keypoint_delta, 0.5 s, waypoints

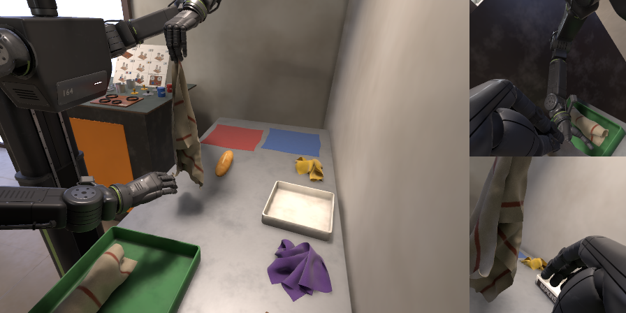R -183 402 557, 20 71 67, 77 -54 35, 42, tips 13 12 104, 17 67 106, 4 67 105, -11 67 102, -23 69 92. L -155 101 727, -9 99 -14, 53 17 83, 0, tips 10 -37 104, 18 -39 105, 3 -41 107, -10 -39 102, -24 -40 92. Base. Camera 1383, 1 48 88, 100 -3 0

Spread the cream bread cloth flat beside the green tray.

R518511507459455545479480522t500500500i500500500m500499500r500500500l499501500 L500500500502500504497499496t506473485i498515492m502511493r500500500 B500500500
